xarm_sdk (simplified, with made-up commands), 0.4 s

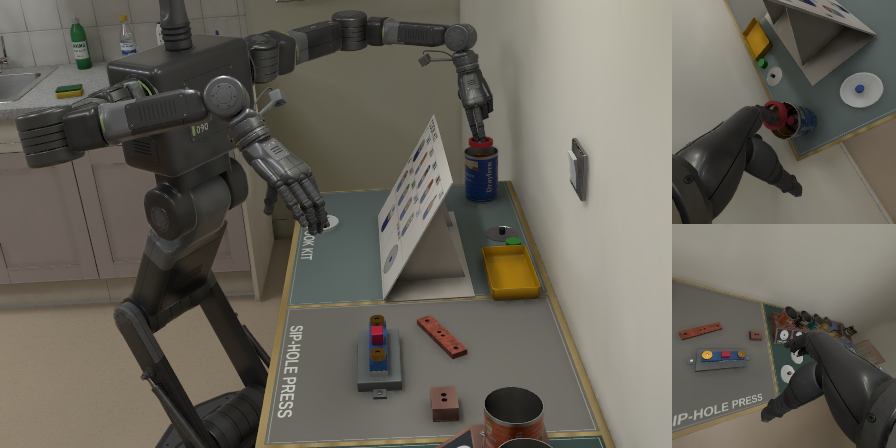R 538 -282 335, 0 1 -100, 100 0 0, 96, tips 15 -12 123, 21 106 124, 4 106 125, -13 107 122, -28 104 102. L 377 613 186, -9 36 -93, -64 69 33, 96, tips 9 9 123, 19 -110 122, 8 -138 115, -10 -40 66, -22 -39 59. Base. Camera 1399 -1220 925, -57 70 -43, 79 60 -8
right.set_servo_cartesian([537.6, -281.8, 334.8, 179.9, -0.4, 90.0])
right.set_gripper_position(850)
right.move_thumb(15.0, -12.0, 123.1)
right.move_index(21.1, 105.6, 124.2)
right.move_middle(4.0, 106.3, 125.3)
right.move_ring(-12.5, 106.7, 121.6)
right.move_little(-28.1, 104.3, 102.2)
left.set_servo_cartesian([376.8, 612.7, 185.7, 160.6, 9.5, -140.6])
left.set_gripper_position(850)
left.move_thumb(8.9, 8.9, 123.4)
left.move_index(19.2, -110.1, 122.3)
left.move_middle(7.6, -137.7, 115.5)
left.move_ring(-9.7, -40.0, 65.7)
left.move_little(-21.7, -39.5, 59.2)
base.move(0.0, 0.0, 0.0)

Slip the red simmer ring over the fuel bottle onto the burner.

right.set_servo_cartesian([537.5, -282.0, 334.8, 179.9, -0.5, 90.0])
left.set_servo_cartesian([375.6, 618.6, 174.1, 160.6, 9.7, -140.7])
left.set_gripper_position(845)
left.move_thumb(8.7, 8.6, 123.2)
left.move_index(22.0, -94.9, 127.3)
left.move_middle(-10.1, -149.7, 102.9)
left.move_little(-21.6, -39.5, 59.3)
base.move(-0.1, 0.0, 0.0)
